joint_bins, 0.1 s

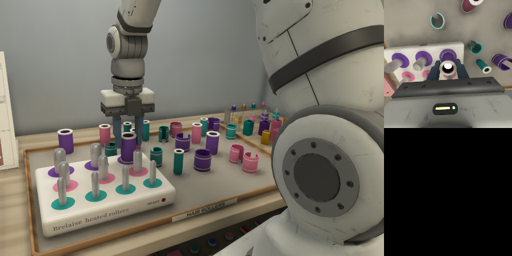R joints 5 29 114 0 37 7, 543 -40 97, 1 0 -100, -19 -98 0, 37. Torso joints 512. Camera -19 276 376, 69 -63 -35, -66 -75 7

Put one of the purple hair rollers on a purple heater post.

128 128 128 128 128 128 111 128
